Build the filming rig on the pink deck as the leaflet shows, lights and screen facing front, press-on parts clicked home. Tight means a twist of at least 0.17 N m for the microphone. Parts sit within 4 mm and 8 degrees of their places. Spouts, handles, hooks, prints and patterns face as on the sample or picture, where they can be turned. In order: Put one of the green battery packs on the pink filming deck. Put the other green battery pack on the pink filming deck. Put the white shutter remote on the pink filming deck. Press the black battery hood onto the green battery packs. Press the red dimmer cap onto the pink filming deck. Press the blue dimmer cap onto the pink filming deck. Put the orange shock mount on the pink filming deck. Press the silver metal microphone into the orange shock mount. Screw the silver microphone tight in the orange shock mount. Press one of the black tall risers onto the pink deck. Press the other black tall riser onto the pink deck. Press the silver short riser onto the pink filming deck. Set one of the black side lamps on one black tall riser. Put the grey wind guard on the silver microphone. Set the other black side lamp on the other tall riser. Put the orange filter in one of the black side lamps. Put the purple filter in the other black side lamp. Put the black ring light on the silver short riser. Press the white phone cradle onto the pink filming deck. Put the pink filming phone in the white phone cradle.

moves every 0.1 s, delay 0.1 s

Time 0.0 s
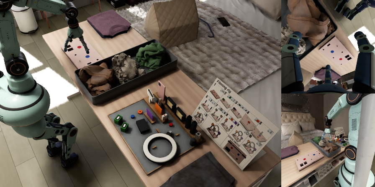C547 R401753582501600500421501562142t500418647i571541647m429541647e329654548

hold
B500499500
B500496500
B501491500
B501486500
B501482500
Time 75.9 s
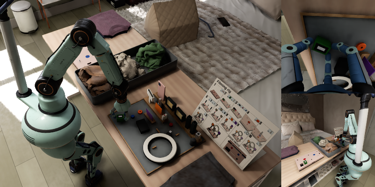C547 R472812490502600500600498508046t500448647i516510647m482510647e434672503

hold
hold
Rt500509500i493496499m506497500
hold
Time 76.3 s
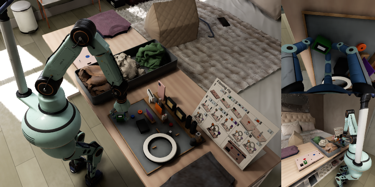C547 R472812490502600500599498510045t500448647i517510647m482510647e434672503

Rm507496500
Rt500509499i494495499m507495498
Rt500513498i495493499m507495498
Rt500517498i496491499m507494498
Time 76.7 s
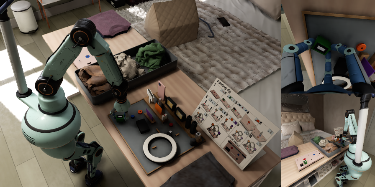C547 R472812490502600500599498510035t500452647i512509648m488508647e434672503

Rt500520497i495489498m507494498
R500501500t500521496i495489497
Rt500523495
hold
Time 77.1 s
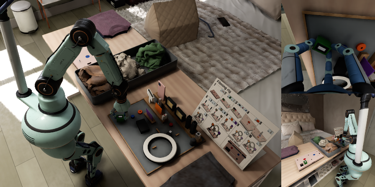C547 R472812490502600500599498510034t500455647i513510650m489509649e433672503

hold
R500491500
R500478500
R499463502
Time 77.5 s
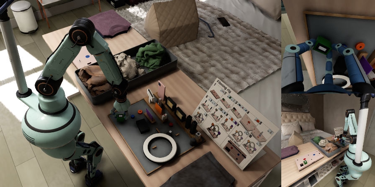C547 R472807490502600500599498510034t500456647i513511650m490511649e430669503

R497452505
R492448512500499501500
R488452521500498501500
R483460531500497500500
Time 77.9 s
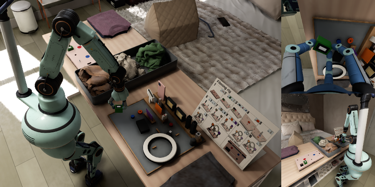C547 R469789494502600500599498511034t500457647i513511650m490511649e416662505

R478470539500497500500
R475480544500496501500
R474486548500496501500
R473491549501496501500
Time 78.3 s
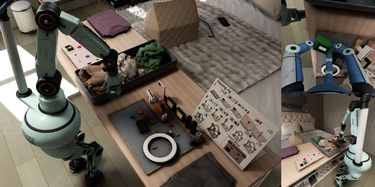C547 R460777511502600499599498516034t500457647i513511650m490511649e397656510

R473493549501496501500
R473493550501496501500
R473493550501496501500
R473493550501496501500
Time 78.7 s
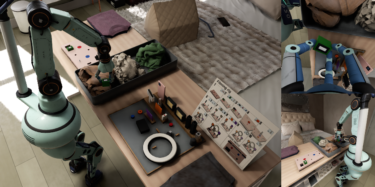C547 R448773532502600499598498522034t500457647i513511650m490511649e387654510

R473494549501496500500
R472495549501496500500
R472496550501496501500
R471498550501496501500
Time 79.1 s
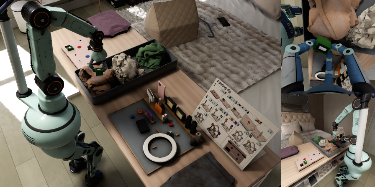C547 R435770556502600499596498528034t500457647i513511650m490511649e385654509

R471500550501496501500
R470502549501496501500
R470503549501496501500
R469504550501496501500
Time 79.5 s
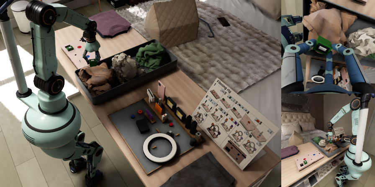C547 R424770574502600500594498533034t500457647i513511650m490511649e388655514

R469506549501496501500
R469508548501496501500
R469509548501496501500
R468511548501496501500
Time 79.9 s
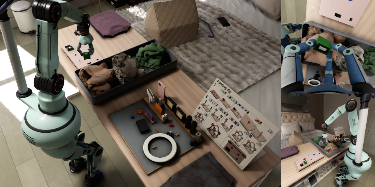C547 R411773595502600500592498538034t500457647i513511650m490511649e390658526

R468512547501495501500
R468514546501495501500
R468515546501496501500
R468516545501496501500
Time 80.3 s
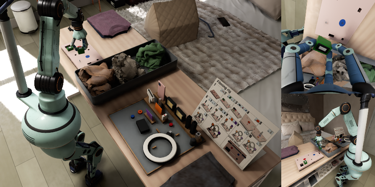C547 R398777615502600500590498544034t500457647i513511650m490511649e389664542

R467517545501496501500
R467518545501496501500
R467518545501496501500
R467518545501496501500
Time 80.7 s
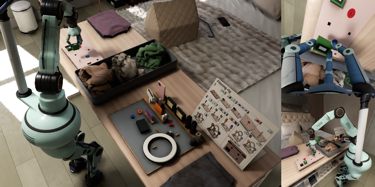C547 R384784634501600501587499549034t500457647i513511650m490511649e385674558

R468518544501496501500
R468518544501496500500
R468518544501496500500
R468520543501496501500
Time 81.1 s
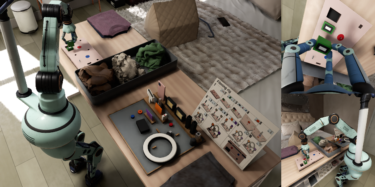C547 R370791653501600501584499554034t500457647i513511650m490511649e378689573

R472522539501497501500
R482523525502498500500
R492523512
R497514504501499501500
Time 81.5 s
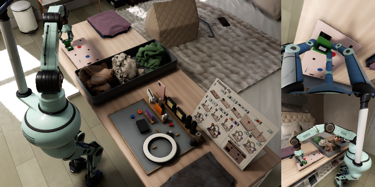C547 R360800667501600502582498557034t500457647i513511650m490511649e371708584

hold
hold
hold
hold
R500501500501499499500
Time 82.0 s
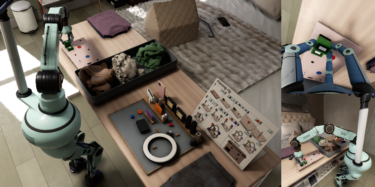C547 R360803668500600502582499558034t500457647i513511650m490511649e371711585

R499502500502498498500
R498503500503497498500
R498503501504497498500
R499504501503498498500
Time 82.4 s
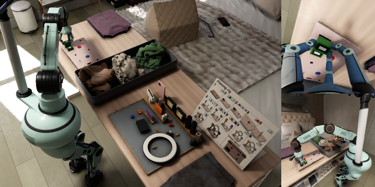C547 R359803668502600505580495560034t500457647i513511650m490511649e370710584

R500505500
R500505500
R501505500
R500506500
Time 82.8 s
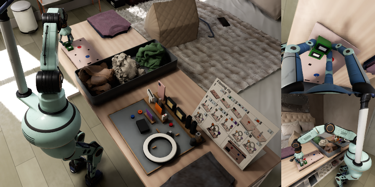C547 R359805668504600508579492561034t500457647i513511650m490511649e369709584

R500506500
R500505500
R500505500
R500505500
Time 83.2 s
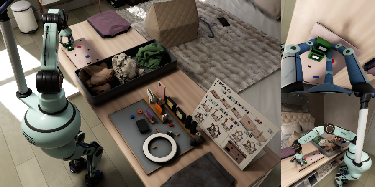C547 R359808668504600508579492561034t500457647i513511650m490511649e369711585

R500505500
R500506500
R500504500
R500499500
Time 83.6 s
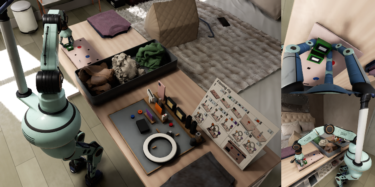C547 R359810668503600508579492561034t500457647i513511650m490511649e369712585

hold
R500500500
hold
hold
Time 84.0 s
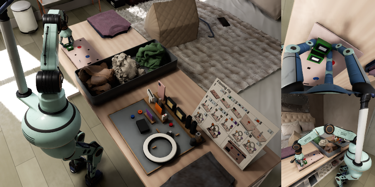C547 R359810668504600508579492561034t500457647i513512650m490511649e369711585

hold
Rt500491500i505503501m494503501
Rt500486499i507504500m494504500
Rt500482499
Rt500491499m496502499
Rt500504500i502499498m498498499
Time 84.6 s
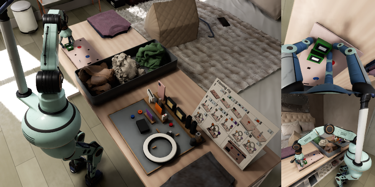C547 R359810668503600508579492561050t500445647i518514650m485514649e369711585

Rt500509500i502498498
Rt500508500i502498498m499497498
Rt500504500i501499498m499498499
Rm499498499
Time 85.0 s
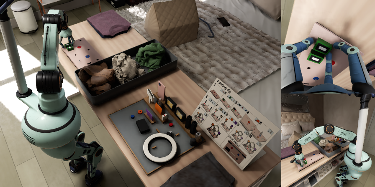C547 R359810668503600508579493561048t500449646i521513648m483512648e369711585

Rm498497499
Rt500501500
Rm499496499
hold
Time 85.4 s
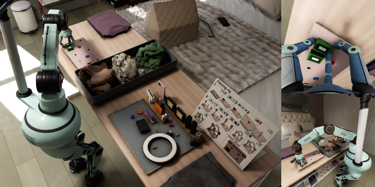C547 R359810668503600508579492561047t500451646i521513647m482511647e369711585

R500499500m500496499
R500493499m501497500
R499486499m502497500
R499480498m503498501
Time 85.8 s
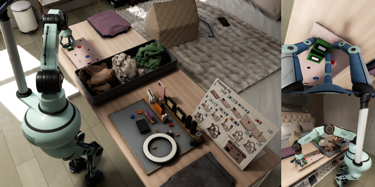C547 R359809668503600508579493561047t500451646i521513647m481510646e369711585

R499479498m504500500
R499480499m500502500
R499483499
R500490500m498501500
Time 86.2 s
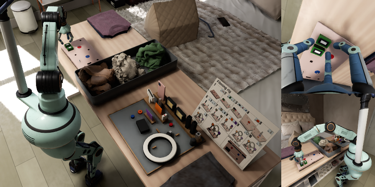C547 R359800667503600508579492561045t500451646i521513647m484509647e369706583

Ri501500500m498501500
R500500500
hold
hold
R501490499t500512501m496502500
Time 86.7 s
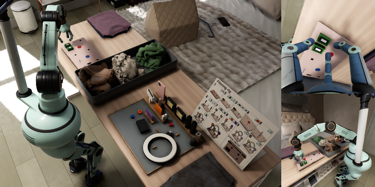C547 R359797667503600508579493561047t500451646i521513647m482511647e370705582

R503479496500499500500
R511470488500498500500t500512500
R521467480500497500500t500513500
R532474474500496500500t500503499i498498499m502499499
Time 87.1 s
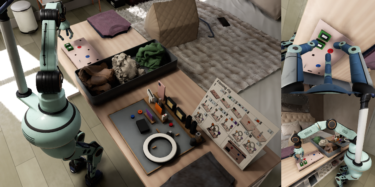C547 R361790665503600508578492562042t500463647i521513647m479512647e371699579

R539484469500495500500t500508497i489493495m511494495
R542489467499494500500t500503499i499499499m502499499
R542491467499494500500t500511497i491495496m509495496
R542492467499494499500t500501501i507504502m494504502
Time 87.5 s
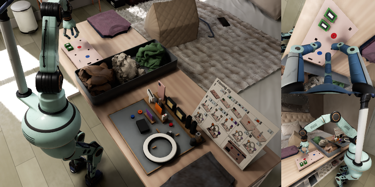C547 R377781652503600509573492568027t500471645i515509644m484509644e380683568

R542491467499494499500i505503502m495503502
R542491467500495500500t500499502i507504503m492504503
R542491467500495500500
R542491466499494499500
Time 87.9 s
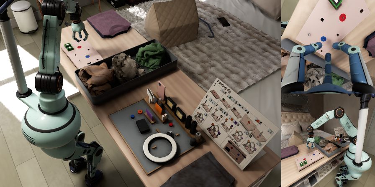C547 R395778638502600509567492574033t500473646i520512646m480512646e388673556

R542491467499494499500
R543491467499494500500
R543492467499494500500
R542492466499495499500
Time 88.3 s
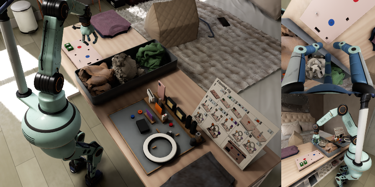C547 R413774623502600509560492580034t500475646i521512647m478512647e394667545

R541492466499495499500
R541493466500494499500
R541495465499494499500
R541496464499494500500
